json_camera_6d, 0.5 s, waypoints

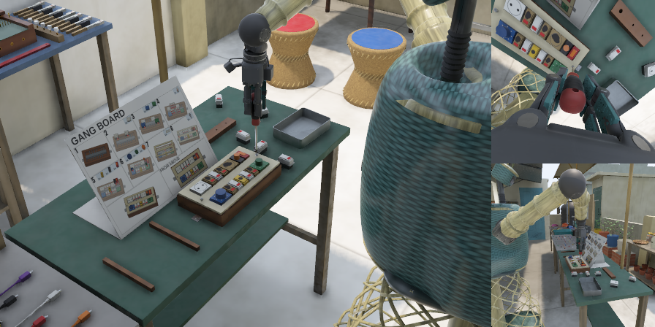R 27 -165 1733, 1 81 59, 28 -57 77, 30. Base. Camera 1905, -2 -81 -59
{"arm": {"position": [0.027, -0.165, 1.733], "rotation": [-0.960, -0.155, 0.234, 0.280, -0.567, 0.775], "gripper": 0.030}, "base": [0.000, 0.000, 0.000]}

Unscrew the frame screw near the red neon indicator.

{"arm": {"position": [0.029, -0.167, 1.736], "rotation": [-0.229, -0.570, 0.789, 0.973, -0.150, 0.174], "gripper": 0.000}, "base": [0.000, 0.000, 0.000]}
